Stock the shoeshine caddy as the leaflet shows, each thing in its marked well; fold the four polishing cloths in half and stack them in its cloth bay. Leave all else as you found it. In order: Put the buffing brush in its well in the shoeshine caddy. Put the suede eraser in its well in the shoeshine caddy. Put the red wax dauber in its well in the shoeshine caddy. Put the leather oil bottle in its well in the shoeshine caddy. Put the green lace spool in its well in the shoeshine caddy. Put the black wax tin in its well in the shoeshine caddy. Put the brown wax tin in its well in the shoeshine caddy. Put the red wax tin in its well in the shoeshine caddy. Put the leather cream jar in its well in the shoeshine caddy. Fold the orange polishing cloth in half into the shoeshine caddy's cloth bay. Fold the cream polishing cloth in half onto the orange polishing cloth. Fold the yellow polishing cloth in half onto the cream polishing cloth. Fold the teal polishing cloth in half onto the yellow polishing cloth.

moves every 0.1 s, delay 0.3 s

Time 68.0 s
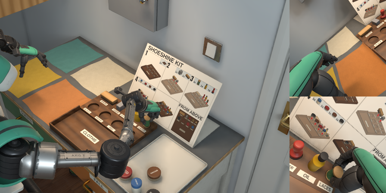C540 R505780539500600500568500573018t516529624i524563625m506561626r490542556l478541551e479723436 L380740576500600500426500433096t515512623i521394624m504394625r487393622l472396602e312757546

R500504500
R500503500
R500503500
R500502499
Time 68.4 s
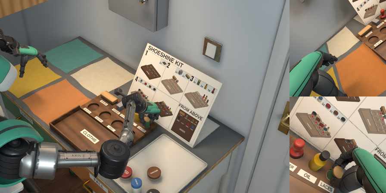C540 R505782539499600500568501573018t515528625i524563625m506561626r490543556l478541551e479723436 L380740576500600500426500433096t515512623i521394624m504394625r487393622l472396602e312757546

R500502499
hold
hold
R500500500
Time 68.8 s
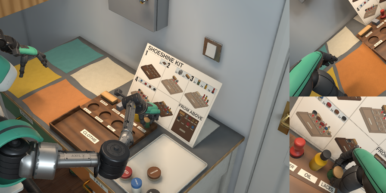C540 R505783539500600500568500573018t515528625i524563625m506560626r490543556l478541551e479724436 L380740576500600500426500433096t515512623i521394624m504394625r487393622l472396602e312757546

hold
hold
hold
R500500500
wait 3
Rt500512497i499494499m500494498
Rt500504499i500498499m500498499
Rt500499500i500501500m500501500
Rt500499500m500501500
Rt500498500i500502500m500502500
Rt500498500i500503500m500502500
Rt500495500i500506500m500507500r500499501l500499501
Rt500491499i500511500m500513499r500500503l501498503
Ri500510500m500513499r500499504l501498505
Rt500494500r501497504
